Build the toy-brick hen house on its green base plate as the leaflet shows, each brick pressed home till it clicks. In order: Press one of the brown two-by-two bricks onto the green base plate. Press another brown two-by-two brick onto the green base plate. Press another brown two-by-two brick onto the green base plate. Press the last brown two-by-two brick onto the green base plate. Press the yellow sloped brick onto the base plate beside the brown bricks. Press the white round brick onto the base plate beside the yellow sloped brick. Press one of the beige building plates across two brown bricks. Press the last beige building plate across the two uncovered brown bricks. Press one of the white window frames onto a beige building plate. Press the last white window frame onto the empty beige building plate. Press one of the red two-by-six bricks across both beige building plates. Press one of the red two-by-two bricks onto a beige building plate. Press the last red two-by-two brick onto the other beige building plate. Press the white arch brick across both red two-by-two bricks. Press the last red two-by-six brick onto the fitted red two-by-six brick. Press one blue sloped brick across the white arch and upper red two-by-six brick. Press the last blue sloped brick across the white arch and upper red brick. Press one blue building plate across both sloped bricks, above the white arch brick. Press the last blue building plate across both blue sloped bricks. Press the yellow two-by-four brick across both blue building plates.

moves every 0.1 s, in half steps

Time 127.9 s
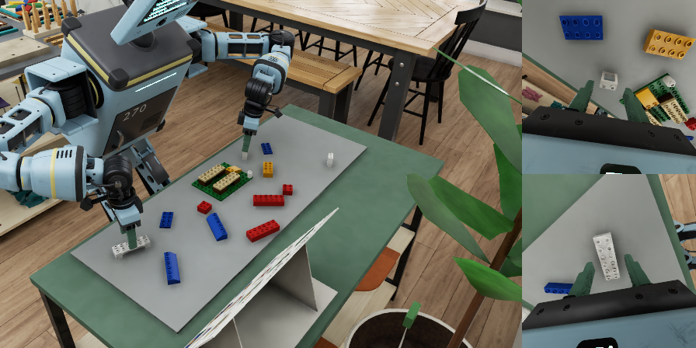C537 R419724467500600500446500584055e344657456 L493720581487599500495500400054e522658654

L500488500498500474500
L500492500499500486500
hold
hold
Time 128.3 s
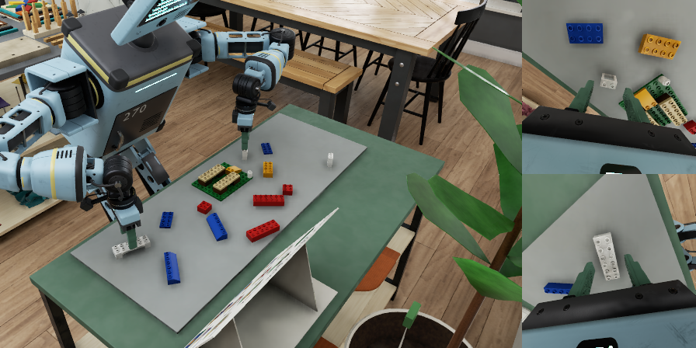C537 R419724467500600500446500584055e344657456 L493719581500600499496499400054e523656652

hold
L500510500
L498522502502500500500
L498534502
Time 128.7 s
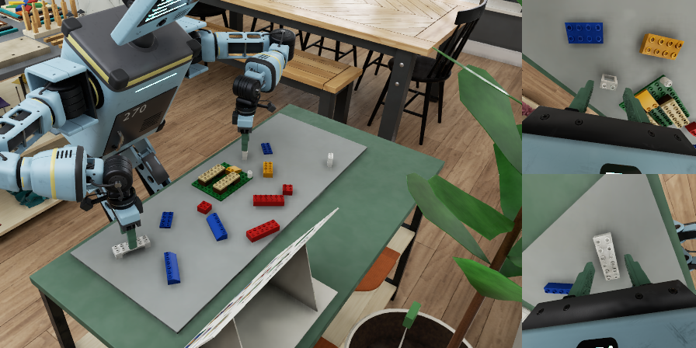C537 R419724467500600500446500584055e344657456 L493721581500600500496500400054e523657652

L498538500500500500487
L500534500
L500526502
L500516500
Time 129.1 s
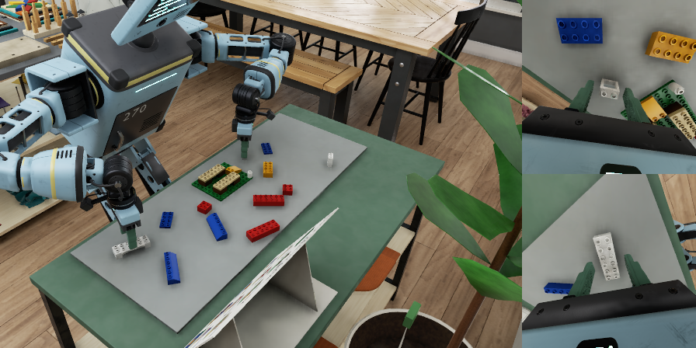C537 R419724467500600500446500584055e344657456 L493728581500600500496500400054e523661651

L500510500
hold
hold
L500500500500498500460
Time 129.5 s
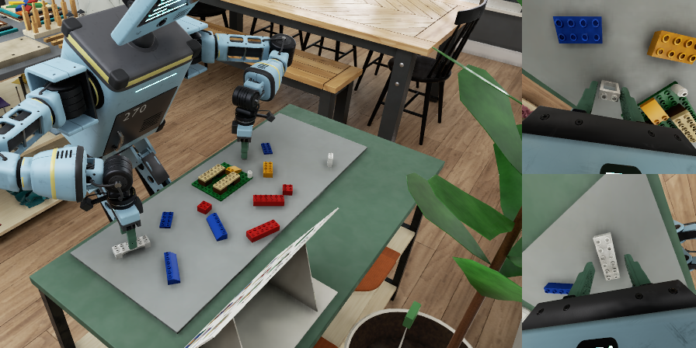C537 R419724467500600500446500584055e344657456 L493729581500600500496500400041e523662651

hold
L500500500500500500500
hold
L500498500
L500488500
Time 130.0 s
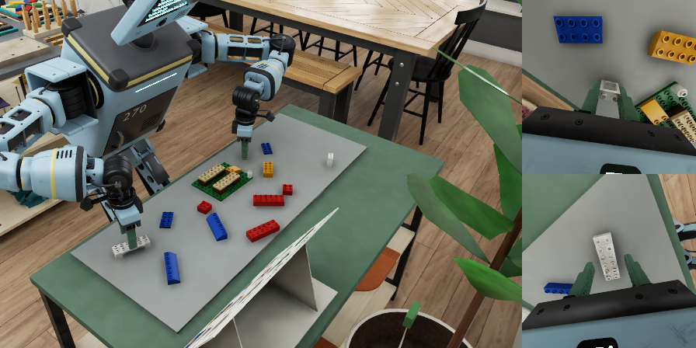C537 R419724467500600500446500584055e344657456 L493729581500600500496500400031e523662651

L498476498500502500500
L489462489500506500500e503474484
L478452476500514500500
L465454457500524500500
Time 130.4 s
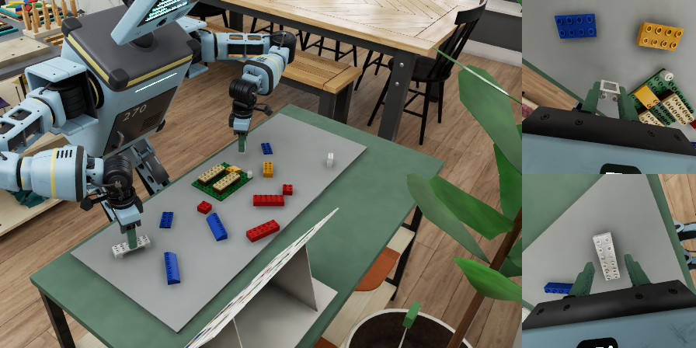C537 R419724467500600500446500584055e344657456 L490720578500600500489500401031e523657648

L451464442500530500500
L445476434500534500500
L443484432500536500500
L443490432500536500500e487490403
